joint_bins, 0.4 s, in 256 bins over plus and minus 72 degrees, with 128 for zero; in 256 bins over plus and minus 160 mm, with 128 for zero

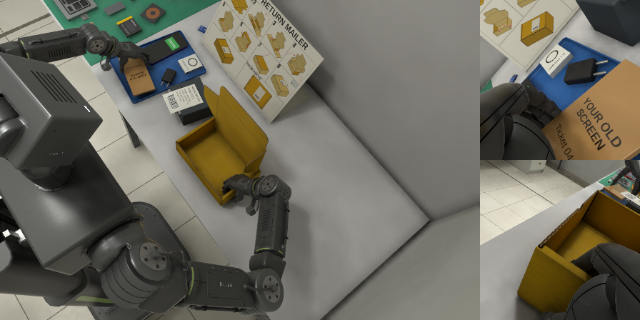R joints 41 38 -68 83 95 -69 -62, 396 -115 775, -28 -3 -96, -12 99 0, 17, tips 13 24 105, 17 54 106, 3 54 105, -11 55 102, -23 56 92. L joints -25 58 6 98 66 -37 -14, 400 447 793, 1 0 -100, -98 22 -1, 72, tips 13 4 104, 18 -80 105, 3 -81 105, -11 -81 102, -23 -75 92. Torso joints 761. Base. Camera 121 -323 1934, 30 23 -93, 79 -60 11

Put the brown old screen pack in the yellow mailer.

128 128 128 128 128 128 128 55 128 128 128 128 128 128 128 128 128 128 128 128 128 128 128 128 128 129 129 128 128 129 182 127 128 128 128 129 128 128 127 128 128 127 128 128 128 128 128 128 128 128
